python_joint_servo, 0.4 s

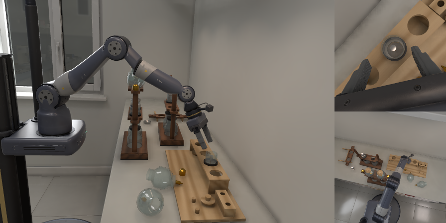R joints 12 58 57 -16 37 -151, 728 -175 980, 42 -26 -87, -51 -86 0, 74. Torso joints 574. Base. Camera 438 -1151 1399, 11 95 -28, 99 -10 5
arm.servo_j([0.204, 1.015, 0.999, -0.274, 0.651, -2.632])
arm.gripper.move(0.074)
torso.move(0.574)
base.move(0.000, 0.000, 0.000)

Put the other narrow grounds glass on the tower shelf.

arm.servo_j([0.213, 1.027, 1.000, -0.284, 0.631, -2.625])
